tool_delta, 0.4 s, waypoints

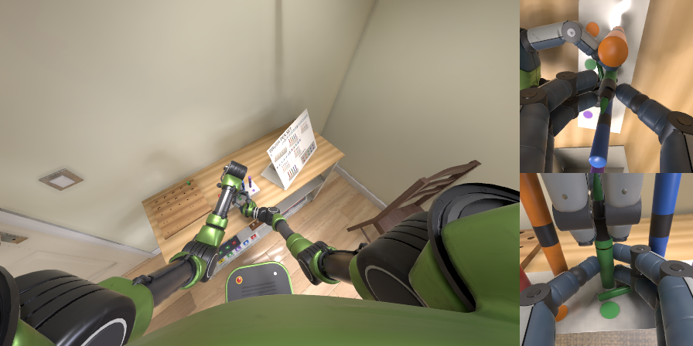R -126 875 425, -59 11 80, 81 0 59, 8, tips 0 -13 145, 12 12 146, -12 12 146. L -128 829 430, 6 99 -9, -60 11 79, 16, tips 0 18 145, 12 -17 146, -12 -15 146. Base. Camera 939, 0 84 54, 100 0 0

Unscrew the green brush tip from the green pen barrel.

R500500500500500500492t500523488i500481491m500479489 L498503499499508571490t500495500i500504500m500504501 B500500500
